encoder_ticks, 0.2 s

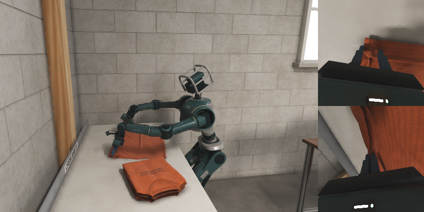R joints 82 33 -80 83 53 -75 151, 649 -186 881, 57 -8 -82, -80 13 -58, 3. L joints 79 22 -70 47 68 -74 13, 696 212 832, 34 -7 -94, -19 -98 1, 40. Torso joints 290. Base. Camera 587 1728 1527, -14 -96 -23, -99 14 0
2980,2426,1136,2993,2646,1190,3763,3,2943,2295,1247,2584,2818,1211,2194,40,290,0,0,2048

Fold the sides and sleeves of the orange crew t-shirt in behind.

2993,2441,1148,3013,2659,1169,3756,1,2949,2316,1256,2619,2829,1200,2158,40,290,0,0,2048
